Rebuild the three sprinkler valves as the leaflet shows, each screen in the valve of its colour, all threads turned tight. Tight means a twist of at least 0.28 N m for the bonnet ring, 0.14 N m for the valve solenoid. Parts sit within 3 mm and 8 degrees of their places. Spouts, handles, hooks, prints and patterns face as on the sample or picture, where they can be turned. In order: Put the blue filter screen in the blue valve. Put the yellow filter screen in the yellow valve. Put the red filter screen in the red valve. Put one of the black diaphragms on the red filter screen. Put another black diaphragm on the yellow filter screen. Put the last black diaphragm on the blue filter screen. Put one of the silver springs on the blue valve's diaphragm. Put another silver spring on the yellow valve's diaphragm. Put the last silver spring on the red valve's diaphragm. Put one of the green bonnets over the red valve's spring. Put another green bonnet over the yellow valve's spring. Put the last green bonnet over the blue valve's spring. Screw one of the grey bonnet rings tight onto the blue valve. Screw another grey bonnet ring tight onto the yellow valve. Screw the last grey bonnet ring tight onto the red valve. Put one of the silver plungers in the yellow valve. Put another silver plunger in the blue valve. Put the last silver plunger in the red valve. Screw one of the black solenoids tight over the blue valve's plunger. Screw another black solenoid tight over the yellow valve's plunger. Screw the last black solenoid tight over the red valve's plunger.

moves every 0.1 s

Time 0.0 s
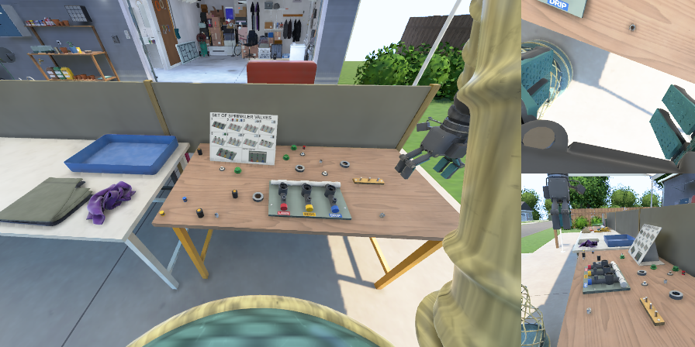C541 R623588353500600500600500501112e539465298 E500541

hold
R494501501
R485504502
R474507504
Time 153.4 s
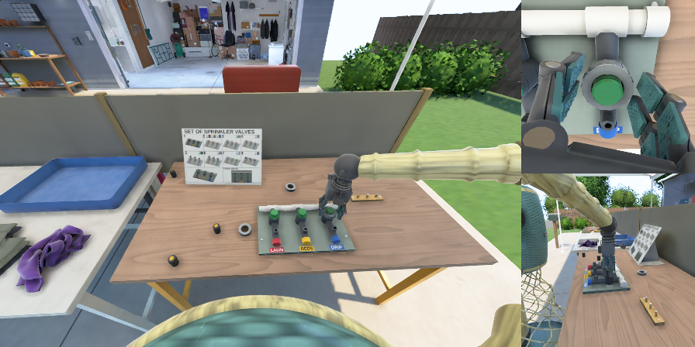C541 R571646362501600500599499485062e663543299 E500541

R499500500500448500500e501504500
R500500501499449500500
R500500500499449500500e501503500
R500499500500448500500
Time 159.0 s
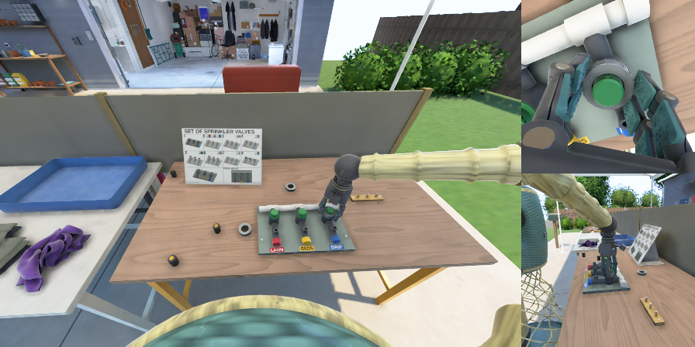C541 R571647362500600500576500435051e663543299 E500541

R500500500500550499500e498497502
R500500500500550499500
R500500500500550499500e498497502
R500500500500550499500
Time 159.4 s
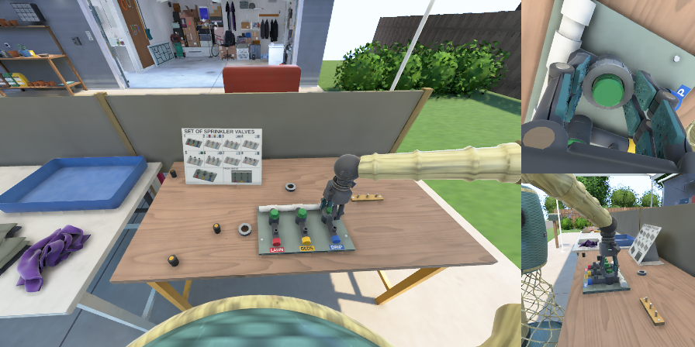C541 R571647362501600500511500401051e662542299 E500541

R500500500500544500500e498497501
R500500500500525500500
hold
hold
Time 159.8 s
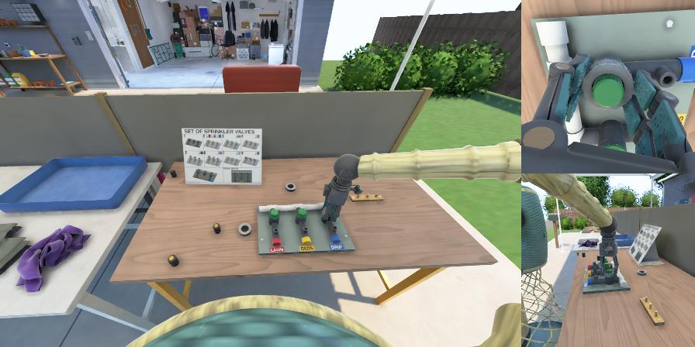C541 R571647362501600500471500404051e662541300 E500541

R500500500500498499510
R500500500500493499500
R500500500500476500500e502504499
R500500500500458500500
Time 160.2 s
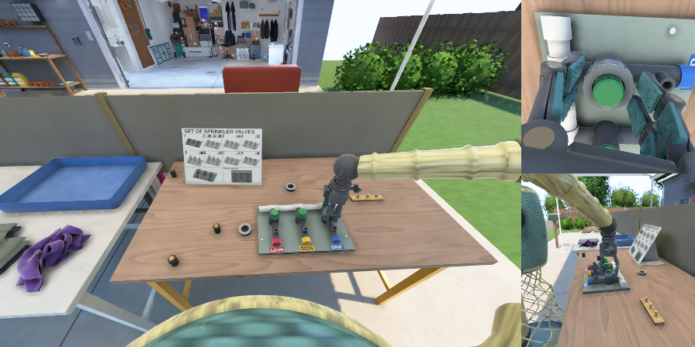C541 R571647362502600500487500401061e662541300 E500541

R500500500499450500500e503505499
R499499500499448500500
R499500500499449500500
R500500499499449500500e502503499
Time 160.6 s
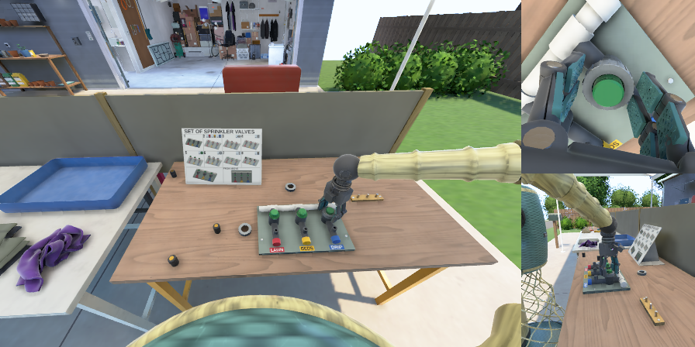C541 R571647362502600500560499420061e662542300 E500541

R500500500499448500500
R500500500499448500500e502503499
R499500500500448500500
R499500500500449500500e502502499
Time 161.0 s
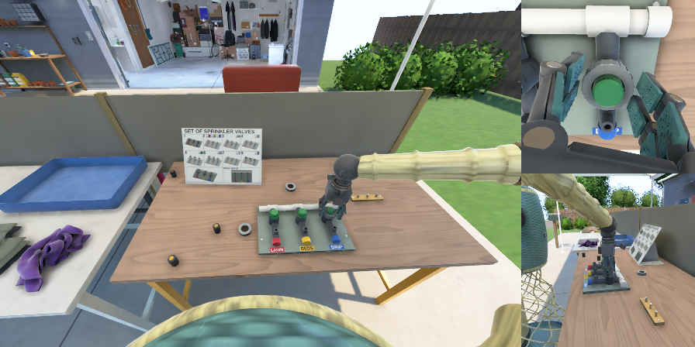C541 R571647362502600500599498486061e663543299 E500541

R500499500499449500500
R500500500499449500500e502503499
R500500500499448500500
R500500500499448500500e501503500
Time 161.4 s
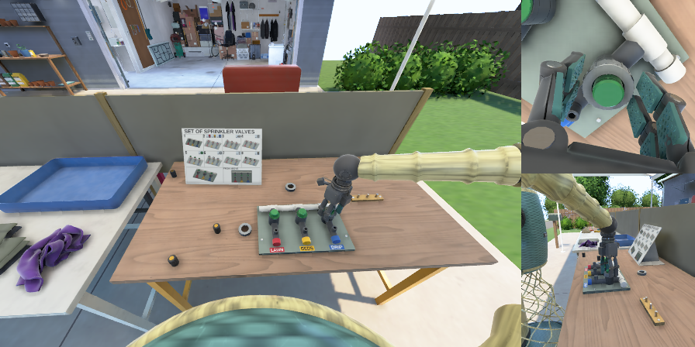C541 R571647362501600500580499560061e663544299 E500541

R500500500500449500500
R500500500500448500500e501502499
R500500500499448500500
R499500500499449500500e501503500
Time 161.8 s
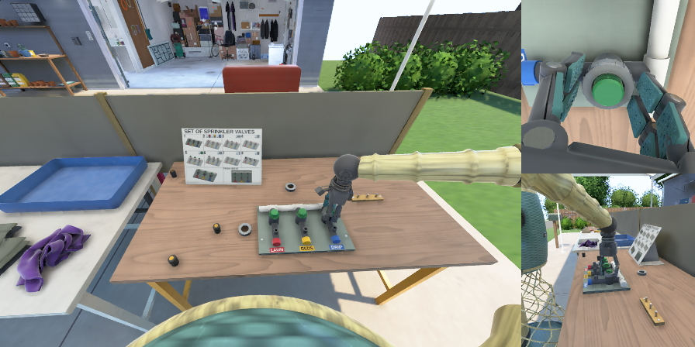C541 R571647362501600500515500599061e663545299 E500541

R499500500500449500500
R500500499500448500500e501502499
R500499500499448500500
R500500500499449500500e501503500
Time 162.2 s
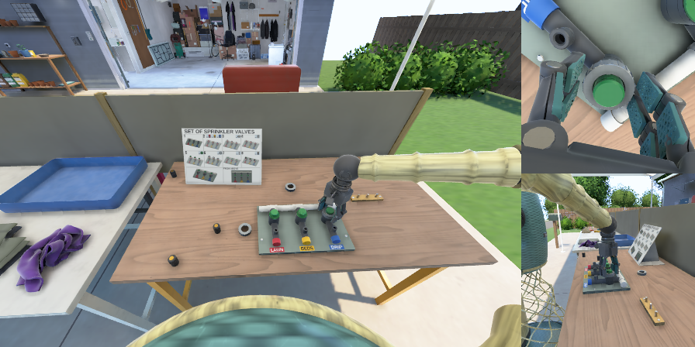C541 R571647362501600500441501581061e664545299 E500541

R500500501499449500500
R500500500500448500500e501503499
R499499500500448500500
R500500499499449500500e502504499
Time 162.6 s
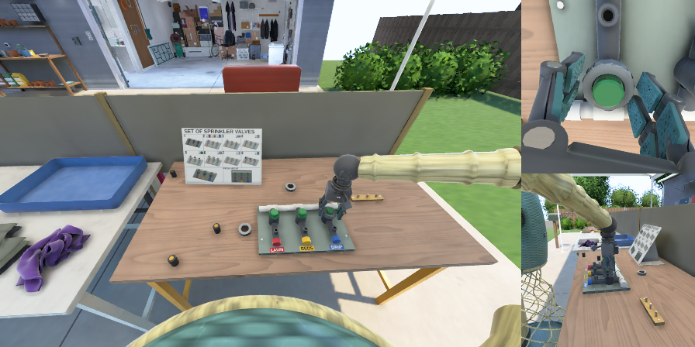C541 R571647362502600500401501515061e664546299 E500541

R500500500499449500500
R500500500499448500500e502502499
R500500500499448500500
R500500500500461500500
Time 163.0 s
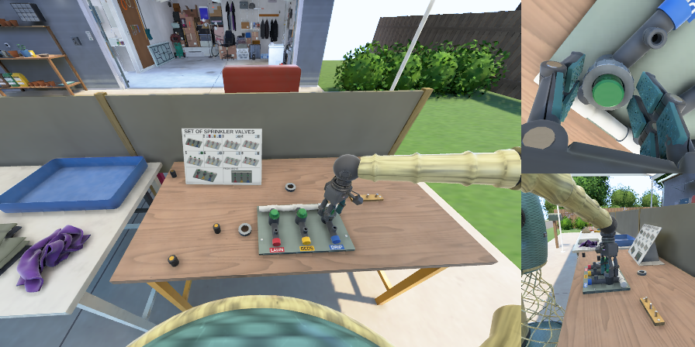C541 R571647362502600500414501449061e664547299 E500541

R499500500500480500486
R500500499500507500500e500502500
R500500500500532500500
R500500500500546500500e500500500
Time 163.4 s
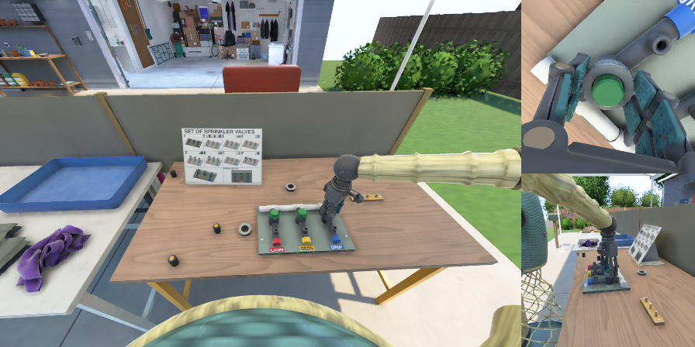C541 R571647362502600500416501445051e664547299 E500541

R500500500501550500500
R500500500501550500495e501500499
R500500500501550500500
R500500500501550500500e500499500
